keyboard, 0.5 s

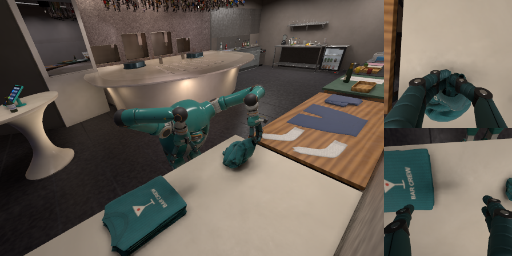R -74 549 699, 0 100 0, 78 0 63, 126, tips 0 -75 146, 12 74 147, -12 74 147. L 342 567 854, 18 96 -21, -77 1 -63, 0, tips 0 11 146, 12 -5 146, -12 -7 147. Base. Camera 788, -3 48 88, 100 6 0

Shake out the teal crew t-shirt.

L> a10 r37 w2 k3 l2
